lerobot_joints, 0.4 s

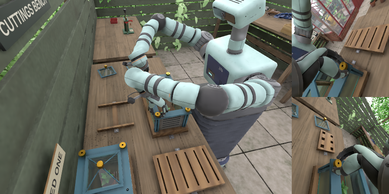R joints 120 44 -103 88 -114 139 -47, 478 -153 166, 0 0 -100, -58 -81 0, 27, tips 13 20 104, 20 59 105, 6 59 106. L joints 113 45 -95 80 -109 144 -26, 478 146 168, 1 0 -100, 90 -43 0, 26, tips 13 -20 104, 20 -59 106, 5 -59 105. Torso joints 194. Base. Camera 615 562 690, -15 -71 -69, -98 21 -1
{"right_j1.pos": 119.8, "right_j2.pos": 43.7, "right_j3.pos": -102.6, "right_j4.pos": 88.2, "right_j5.pos": -114.1, "right_j6.pos": 139.5, "right_j7.pos": -46.9, "right_grip.pos": 34, "right_thumb_x.pos": 12.6, "right_thumb_y.pos": 19.6, "right_thumb_z.pos": 104.5, "right_index_x.pos": 19.8, "right_index_y.pos": 59.4, "right_index_z.pos": 104.9, "right_middle_x.pos": 5.7, "right_middle_y.pos": 59.2, "right_middle_z.pos": 105.7, "left_j1.pos": 112.9, "left_j2.pos": 44.5, "left_j3.pos": -94.9, "left_j4.pos": 79.9, "left_j5.pos": -108.8, "left_j6.pos": 144.3, "left_j7.pos": -25.9, "left_grip.pos": 33, "left_thumb_x.pos": 12.7, "left_thumb_y.pos": -19.9, "left_thumb_z.pos": 104.4, "left_index_x.pos": 19.8, "left_index_y.pos": -58.8, "left_index_z.pos": 105.6, "left_middle_x.pos": 4.9, "left_middle_y.pos": -58.7, "left_middle_z.pos": 105.2, "t1.pos": 194.2, "forward.pos": 0.0, "left.pos": 0.0, "turn_left.pos": 0.0}

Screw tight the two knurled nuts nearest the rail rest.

{"right_j1.pos": 125.0, "right_j2.pos": 49.3, "right_j3.pos": -104.1, "right_j4.pos": 110.2, "right_j5.pos": -126.9, "right_j6.pos": 121.9, "right_j7.pos": -70.4, "right_grip.pos": 33, "right_thumb_x.pos": 12.8, "right_thumb_y.pos": 19.9, "right_thumb_z.pos": 104.5, "right_index_x.pos": 19.8, "right_index_y.pos": 59.5, "right_index_z.pos": 104.9, "right_middle_x.pos": 5.7, "right_middle_y.pos": 59.2, "right_middle_z.pos": 105.8, "left_j1.pos": 91.4, "left_j2.pos": 52.6, "left_j3.pos": -64.6, "left_j4.pos": 82.0, "left_j5.pos": -99.3, "left_j6.pos": 129.9, "left_j7.pos": 35.5, "left_grip.pos": 32, "left_thumb_x.pos": 12.7, "left_thumb_y.pos": -20.2, "left_thumb_z.pos": 104.4, "left_index_x.pos": 19.7, "left_index_y.pos": -58.1, "left_index_z.pos": 105.6, "left_middle_x.pos": 4.9, "left_middle_y.pos": -58.5, "left_middle_z.pos": 105.2, "t1.pos": 195.0, "forward.pos": -0.1, "left.pos": 0.1, "turn_left.pos": 0.0}
